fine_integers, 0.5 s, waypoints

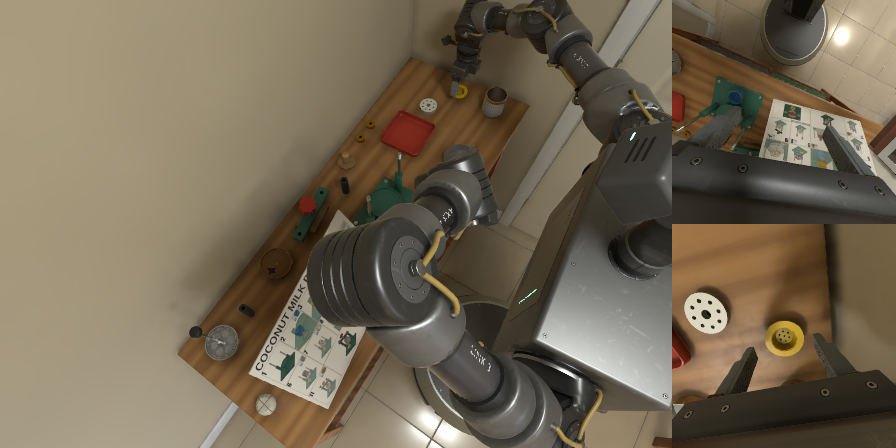R 506 -656 891, 0 0 -100, -9 -100 0, 76. L 325 25 1207, 0 0 -100, -10 100 0, 110. Base. Camera 256 344 1993, 30 -30 -91, -86 -50 -11
50578,-65602,89066,-31353,1347,-21,7553,32498,2458,120658,1569,-31371,-3,11000,0,0,0

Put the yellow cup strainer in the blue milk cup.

50542,-65634,85910,-31353,1350,-8,7552,32504,2452,120651,1568,-31368,-2,11000,-1,0,-3
